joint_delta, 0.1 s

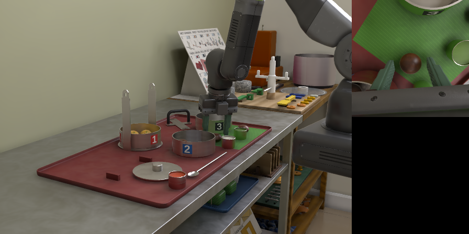R joints -11 52 117 -58 9 104, 474 19 36, 14 -10 -99, -58 -81 0, 56. Torso joints 482. Base. Camera -274 1073 406, 63 -73 -24, -76 -65 0

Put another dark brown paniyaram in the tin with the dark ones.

R541517513243481718500 B500500500
